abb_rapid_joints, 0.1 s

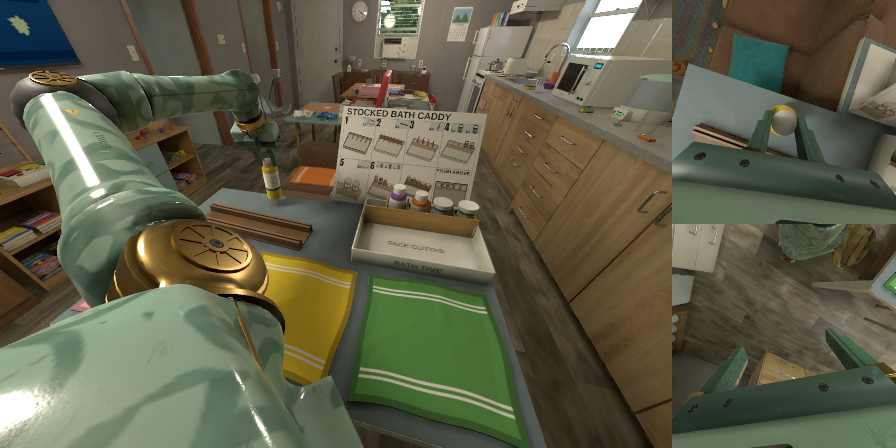R joints 141 62 -101 117 -109 129 -170, 400 -286 239, 0 0 -100, 0 100 0, 110. L joints 64 120 -62 86 120 -76 -133, 275 758 150, 23 31 -92, 81 -59 1, 31. Torso joints 257. Base. Head 62 38. Camera 141 77 434, 37 70 -61, 88 -47 0
T_ROB_R: MoveAbsJ [141.0,62.0,-101.3,117.3,-108.7,128.9,-169.8], vmax, fine, tool0;
T_ROB_R: g_MoveTo 110.0;
T_ROB_L: MoveAbsJ [63.8,119.9,-62.5,85.8,120.3,-76.3,-132.8], vmax, fine, tool0;
T_ROB_L: g_MoveTo 31.3;
Set_torso [256.6];
Set_base [0.0,0.0,0.0];
Set_head [62.1,37.9];

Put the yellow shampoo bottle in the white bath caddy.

T_ROB_L: MoveAbsJ [63.1,120.2,-58.6,86.3,121.8,-79.3,-133.3], vmax, fine, tool0;
T_ROB_L: g_MoveTo 20.3;
Set_base [0.1,-0.1,0.0];
Set_head [62.0,37.9];
